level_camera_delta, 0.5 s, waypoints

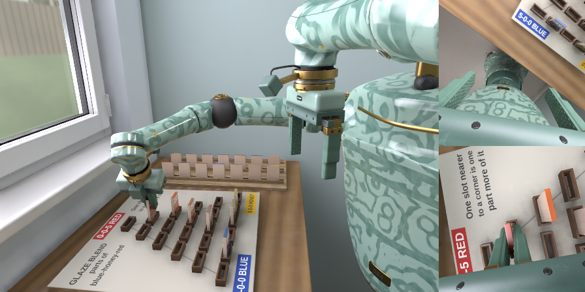R -203 402 757, 7 91 42, 99 0 -15, 7. L 149 191 503, 0 100 0, -20 0 98, 110. Base. Camera 466, -1 31 95, 100 4 0

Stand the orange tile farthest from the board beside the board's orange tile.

R500511500500500500521 L500500500 B500500500
